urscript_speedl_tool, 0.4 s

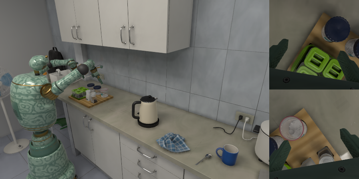R -368 588 1729, 37 92 15, 40 -1 -92, 98. L -646 601 1946, 17 90 39, 92 -1 -38, 98. Base. Camera 818, -1 37 93, 100 3 0

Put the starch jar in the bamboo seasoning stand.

halt
